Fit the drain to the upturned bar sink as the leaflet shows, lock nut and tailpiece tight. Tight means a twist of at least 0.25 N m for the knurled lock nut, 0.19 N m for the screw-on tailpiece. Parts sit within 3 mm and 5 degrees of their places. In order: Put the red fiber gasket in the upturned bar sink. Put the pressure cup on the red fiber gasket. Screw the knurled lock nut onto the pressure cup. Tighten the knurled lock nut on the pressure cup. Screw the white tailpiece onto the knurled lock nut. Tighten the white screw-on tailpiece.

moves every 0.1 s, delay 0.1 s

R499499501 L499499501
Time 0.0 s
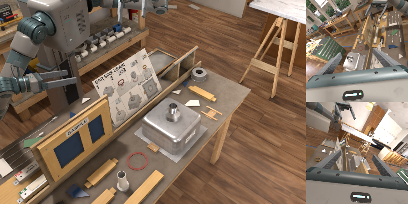C545 R415689480585518550553468421128e310740478 L478667566496551414410536525128e517693670

R499497501 L499497501
R499492501e501492499 L499492501e500494500
R499484501e501485499 L499485502e499487501
R499476502e501477499 L499476502e500478500
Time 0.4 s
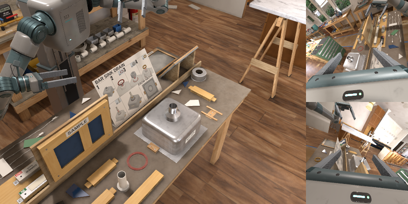C545 R415688480585518550553468421128e310740478 L478665566496551414410536525128e517693669

R499469502e501471496 L499469502e501472499
R500467502e501469496 L499467502e501470498
R500467501e501469496 L499468501e501470499
R500470501e501471498 L500470501e500472499
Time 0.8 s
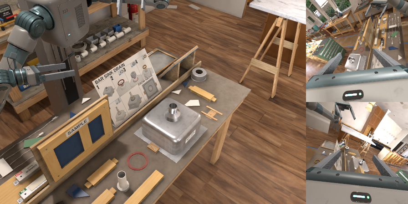C545 R415677480585518550553468421128e310729477 L478655566496551414410536525128e518681669

R499472501e500472499 L500472501e500474500
R499473502e500473500 L499473502e500475500
R499473502e500474500 L499474502e499476500
R499473502e501474500 L499473502e499475500
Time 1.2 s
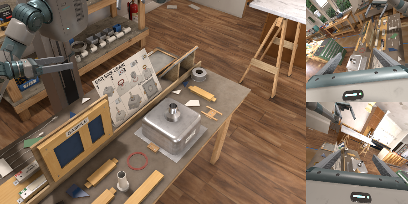C545 R415669480585518550553468421128e310722477 L478647566496551414410536525128e518674669

R499472501e501473500 L499473502e500475500
R499472501e501473500 L499472501e499474500
R499474501e500474502 L499475501e499476501
R499480502e500478504 L499480501e498481503
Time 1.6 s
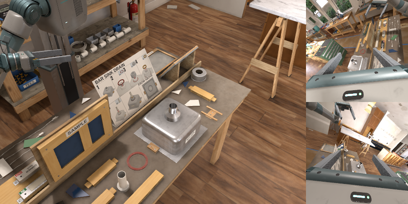C545 R415659480585518550553468421128e310711477 L478637566496551414410536525128e517663669

R499487502e500485503 L499487502
hold
hold
R500498501
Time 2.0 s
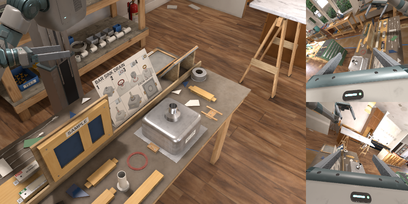C545 R415657481585518550553468421128e310707478 L478634566496551414410536525128e517660670

hold
hold
hold
L499499502 B502499497
B510496486
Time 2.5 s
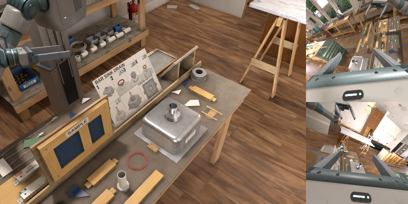C545 R415656480585518550553468421128e310707478 L478634566496551414410536525128e517660669

B521491469
B532486453
B540482443
B544481438
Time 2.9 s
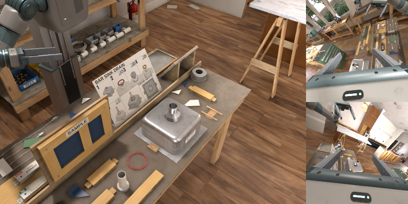C545 R409656472589518542545467417128e305707477 L479633552489550414413537533128e527661650

B543481438
B537483444
B528487457
B517492473
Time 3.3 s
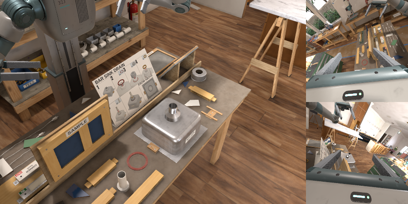C545 R397657447595518525530468410128e294707474 L480635513473551418420536549128e545660604

hold
hold
hold
hold
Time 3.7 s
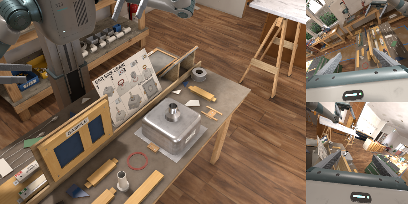C545 R391656444596518521525468409128e291707475 L477634506470551420423536552128e547660592

hold
hold
hold
hold
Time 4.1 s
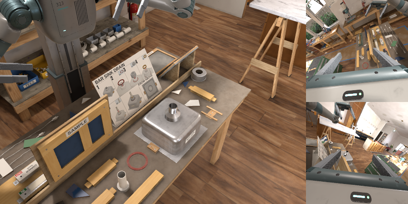C545 R392657443596518521525468409128e291707474 L478634505470551420423536552128e547660592

hold
hold
hold
hold
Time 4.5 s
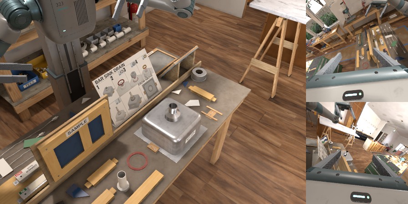C545 R391656444596518521525468409128e291707474 L477634506470551419423536552128e547660592

hold
L502509494501499500500
L505520485503499500500
L509533475505498501500
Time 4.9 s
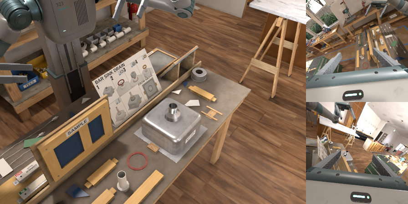C545 R391656444596518521525468409128e291707474 L478634505470551420423536552128e547661592

L511541468506497501500
L513549464507496501500
L514555462507496501500
L514559464508496501500
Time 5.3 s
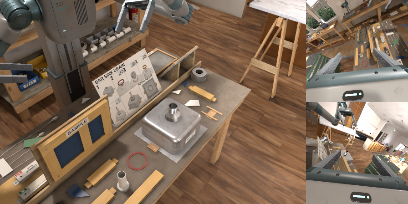C545 R391656444596518520525468409128e291707474 L481647495471556422421532552128e544669588

L513562466508495501500
L513565470508495500500
L512567472508495500500
L511568474508496500500
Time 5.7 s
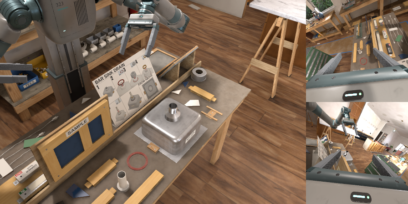C545 R391656444596518520525468409128e291707474 L485667483474563427418526551128e539680585

L510569476508496501500
L508569478508496501500
L506570480508495501500
L504571482508495501500
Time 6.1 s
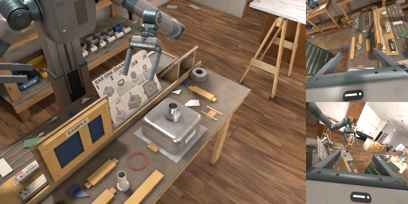C545 R391656444596518520525468409128e291707474 L489690474476569432416520550128e534691584

L502572483508495501500
L501572484508496500500
L500571484508496500500
L500571484508496500500
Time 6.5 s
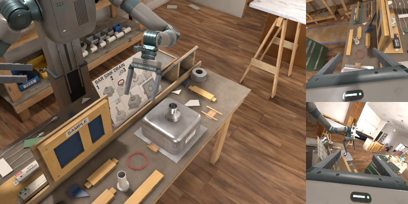C545 R391656444596518520525468409128e291707474 L490714467479575437413514547128e527700583

L499570482508495501500
L498570480508496501500
L497569477508496501500
L497568475508496501500
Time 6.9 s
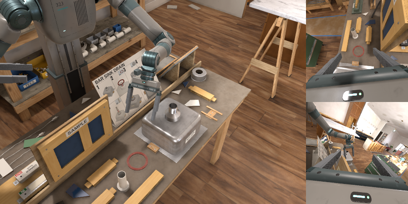C545 R391656444596518520525468409128e291707474 L489738461480581444411509544128e520707578

L496567473508495500500
L496566473508495500500
L495564473507496500500
L495560474506496501500
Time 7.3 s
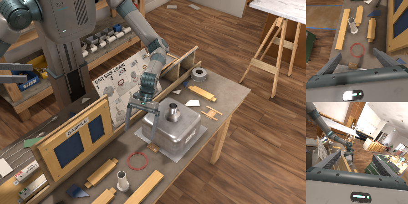C545 R391656444596518520525468409128e291707474 L488761452482586451409504541128e511711568

L495554476505497500500
L496545480504497500500
L497535485
L498524490
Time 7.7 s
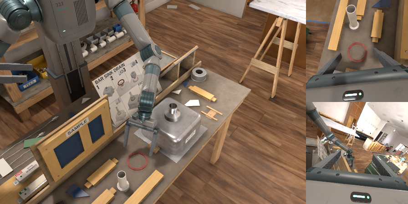C545 R391656444596518520525468409128e291707474 L486780443483589457407500538128e502713557

L499515494
L499507498500500500500
hold
hold
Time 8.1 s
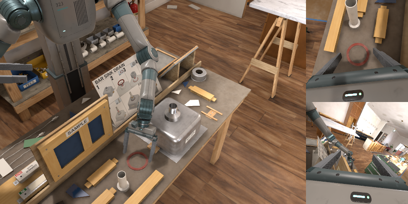C545 R391656444596518521525468409128e291707474 L486787440483589458407500537128e498713553

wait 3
L500498501
L500497502
hold
hold
